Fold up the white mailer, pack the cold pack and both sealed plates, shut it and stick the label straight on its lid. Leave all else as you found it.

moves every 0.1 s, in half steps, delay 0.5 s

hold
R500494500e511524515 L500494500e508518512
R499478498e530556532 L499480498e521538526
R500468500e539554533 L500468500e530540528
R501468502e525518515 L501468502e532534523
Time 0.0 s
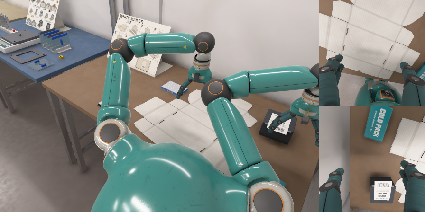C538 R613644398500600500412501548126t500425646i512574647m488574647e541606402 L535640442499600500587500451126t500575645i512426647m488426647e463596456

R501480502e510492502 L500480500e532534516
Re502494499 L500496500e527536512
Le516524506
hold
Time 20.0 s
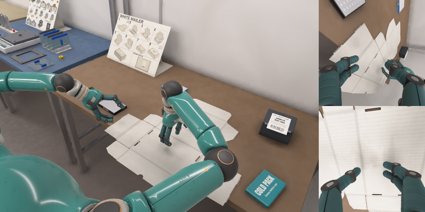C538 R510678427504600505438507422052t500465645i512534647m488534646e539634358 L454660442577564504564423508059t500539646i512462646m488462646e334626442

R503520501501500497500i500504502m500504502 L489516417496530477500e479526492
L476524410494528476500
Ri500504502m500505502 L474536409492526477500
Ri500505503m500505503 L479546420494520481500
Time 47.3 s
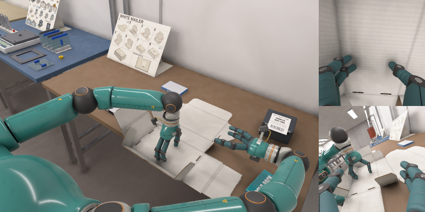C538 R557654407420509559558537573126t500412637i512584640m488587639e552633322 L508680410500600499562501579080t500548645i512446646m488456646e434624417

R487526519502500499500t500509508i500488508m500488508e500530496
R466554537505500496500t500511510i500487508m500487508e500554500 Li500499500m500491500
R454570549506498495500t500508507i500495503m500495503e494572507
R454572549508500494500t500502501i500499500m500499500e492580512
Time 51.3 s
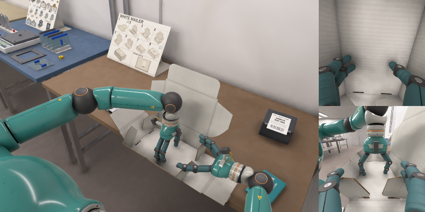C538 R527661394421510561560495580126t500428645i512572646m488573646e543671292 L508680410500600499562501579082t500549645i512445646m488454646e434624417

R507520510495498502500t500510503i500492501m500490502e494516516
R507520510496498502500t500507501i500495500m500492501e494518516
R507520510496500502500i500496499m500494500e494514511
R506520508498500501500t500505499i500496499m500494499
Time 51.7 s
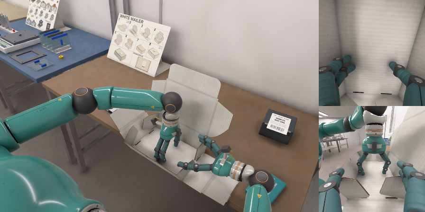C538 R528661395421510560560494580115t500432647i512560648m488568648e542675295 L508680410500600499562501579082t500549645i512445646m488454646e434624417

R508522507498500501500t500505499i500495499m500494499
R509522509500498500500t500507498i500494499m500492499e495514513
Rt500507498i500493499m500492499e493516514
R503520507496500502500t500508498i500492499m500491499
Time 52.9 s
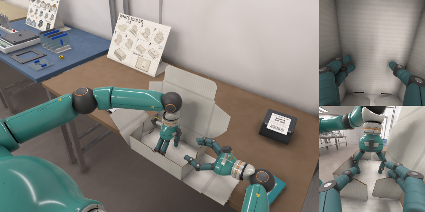C538 R530663397422510561560487579063t500459646i512535646m488543647e540680300 L508680410500600499562501579082t500549645i512445646m488454646e434624417

Rt500495500i500505500m500503500 L502512505
Rt500495500m500504500 L512474517
Ri500503500 L511434519t500492500i500504501m500508500
Rt500496500 L487410501t500477498i500513501m500519499
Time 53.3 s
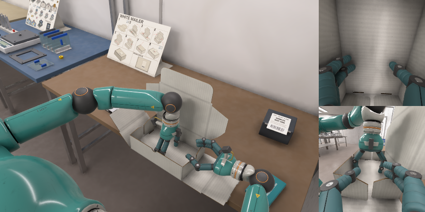C538 R530663397422510561560488579054t500465645i512535646m488537646e540680300 L508680410500600499562501579082t500549645i512445646m488454646e434624417

L470416492503506497500t500498499i500502500m500500499
Ri500502501 L471432500510516489500t500499500i500507500m500501500
Rm500502501 L476446509515522484500t500497500i500511499m500505500
L478452514516526482500t500496500i500511500m500512500
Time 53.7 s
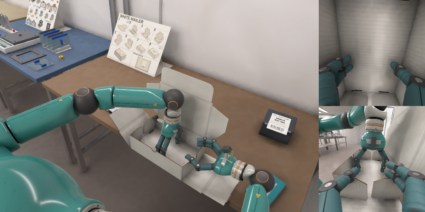C538 R530663397422510561560488579062t500460645i512540646m488538646e540680300 L510674412498600498562503578087t500551646i512446646m488449647e436621414

L476454520516526482500t500496500i500512500m500511500
Rm500502500 L475458522516526482500t500495500i500505500m500505500
L470464527514526483500i500505500m500503500
Rt500498501 L463474534511526480500t500498500m500502500
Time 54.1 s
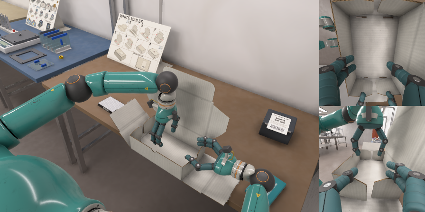C538 R530663397422510561560488579065t500459645i512542647m488540646e540680300 L504658412505600504569493572068t500542646i512455647m488457647e427611422

L458482543509526476500t500487497i500511498m500511498
L454490549506526475500t500497500i500502500m500502500
L453494550506526475500t500501500m500498500
Rt500498500 L451496551506526475500
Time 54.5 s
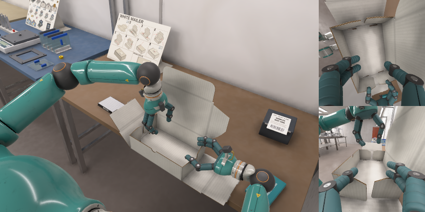C538 R530663397422510561560488579065t500459645i512543647m488541647e540680300 L498649417521597514580475555051t500535645i512465647m488467647e415606431

L450496549505526478500m500497500
L451496551505526478500
L451498551506526475500
L449498552506524475500
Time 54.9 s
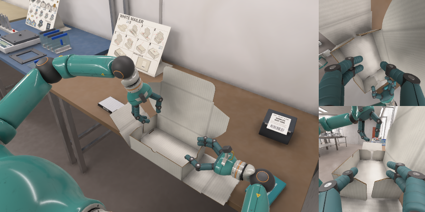C538 R530663397422510561560488579066t500459646i512543647m488541647e540680300 L489645427542590514582456537042t500530645i512470646m488471646e394609443

L448498550506524475500
L448498550506526475500
L449504552506526475500
L449512547504526474500
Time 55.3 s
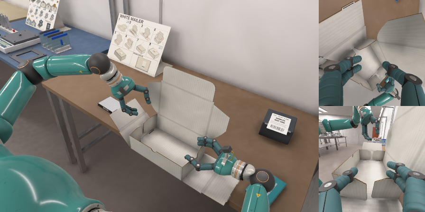C538 R530663397422510561560488579066t500459646i512543647m488541647e540680300 L478643437560580508578440518047t500533645i512469647m488468646e372617449

L452526544501524473500
L452542539498522472500
L453552537496520471500
L453558537495518469500
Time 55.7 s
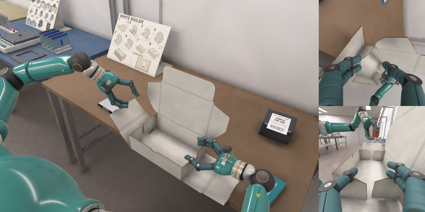C538 R530663397422510561560488579066t500459646i512543647m488541647e540680300 L466643447575567499567426501047t500533645i512469647m488468646e351625448

L467564528497516473500
L500568509499512483500
L528570494499508494500e521548502
L536574488499506498500e528542505
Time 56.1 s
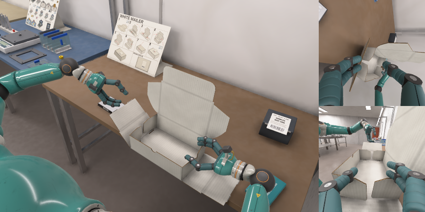C538 R530663397422510561560488579066t500459646i512543647m488541647e540680300 L456650456586549485549413493047t500533645i512469647m488468646e335636443

L531562490499504498500
L517536494
hold
hold
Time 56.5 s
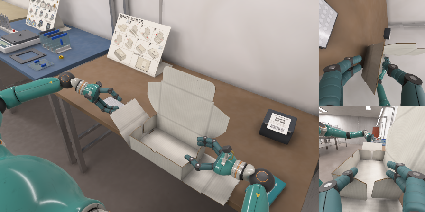C538 R530663397422510561560488579066t500459646i512543647m488541647e540679300 L454663458590537477535407491047t500533645i512469647m488468646e333650441

hold
hold
hold
L501500502
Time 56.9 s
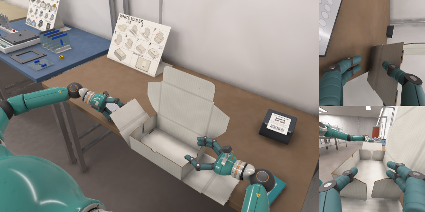C538 R530663397422510561560488579067t500458646i512543647m488541647e540679300 L458671457590536475534407491047t500533645i512469647m488468646e337656441

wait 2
L523492496503500492500t500502500i500498500m500498500
L544484491507500481500
L552480489507498477500i500498500
L553482491505498478500t500503500i500496500m500496500
L555482490497500479500
L557484490489500481500t500504500i500496500m500496500
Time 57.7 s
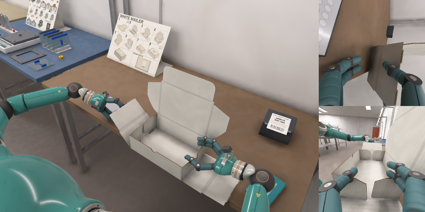C538 R530663397422510561560488579067t500458646i512543647m488541647e540679300 L459670457591534475532406490048t500533645i512468647m488468646e338656441

L553488487489500485500t500504500i500496500m500496500
L551490488491500489500t500505501i500496500m500496500
L551492481491500491500t500506501i500496500m500496500
L550494475494500492500t500506501i500496500m500496500
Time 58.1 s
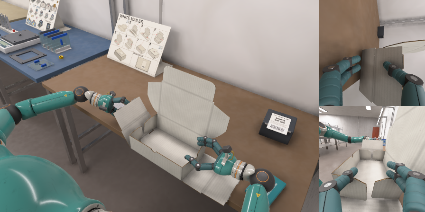C538 R530663397422510561560488579067t500458646i512543647m488542647e540679300 L471666454595519477517402487054t500536645i512465647m488465646e345664442

L539494475503502501500t500506500i500496500
L527494483511502515500t500507500i500496500m500496500
L517494490517502523500
L514494492519504527500t500505499i500497500m500496500
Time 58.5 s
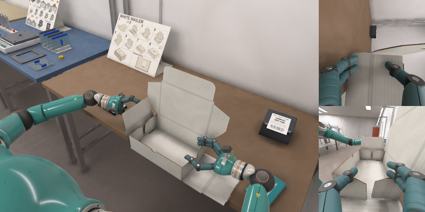C538 R530663397422510561560488579067t500458646i512543647m488542647e540679300 L482663451597508475507400495063t500541646i512461647m488461646e355670442

L514498492520504528500
L515500493522504529500i500498500e524416520
L515502493522504529500t500501500
L514502492520502530500t500500501
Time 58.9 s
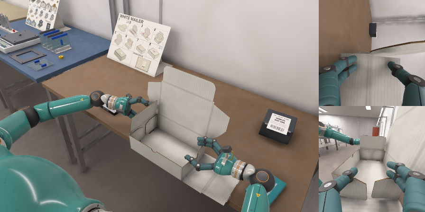C538 R530663397422510561560488579067t500458646i512543647m488542647e540679300 L488661447595517475514402488074t500548646i512457647m488457646e360662445

L514504492520502530500t500499500i500499500
L516506491520502530500t500498500i500500499m500501500
L516510491522502529500t500494500i500503500m500503500
L514512492522500529500t500491500i500506500m500506500
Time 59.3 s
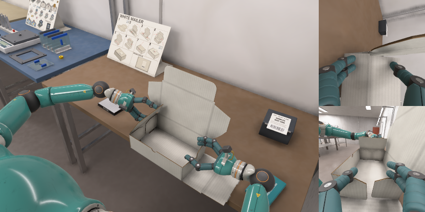C538 R530663397422510561560488579067t500458646i512543647m488542647e540679300 L491661445588540476533410473079t500550645i512455647m488454646e365645450

L512514492522498529500t500486500i500509500m500510500
L510514493524498529500t500486500i500509500m500509500
L510516493526498528500t500499500i500498500m500498500
L510518493526496523500t500501500i500497500m500498500
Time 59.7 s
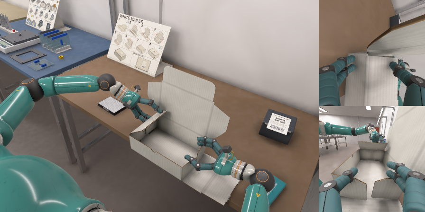C538 R530663397422510561560488579067t500458646i512543647m488542647e540679300 L493663443577561483551424459077t500549645i512455646m488455646e373633450

L507518497524494520500t500503500m500497500
L504516498523496516500t500500501i500501500m500501500
L504516498522496514500t500495500i500504500m500504500e532474488
L504516498519496513500t500493500i500506500m500505500
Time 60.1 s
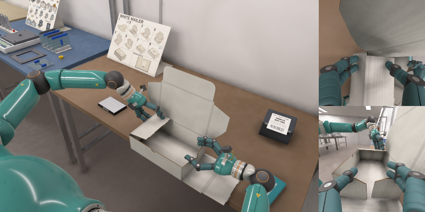C538 R530663397422510561560488579067t500458646i512543647m488542647e540679300 L495666442563578496565445448059t500539645i512463646m488462646e383624449

L502518499522498514500
L503518501522498514500t500494500i500505500m500505500
L501518502518498511500t500494499i500504499m500505499
L499518503515498509500t500494499i500505499m500505499
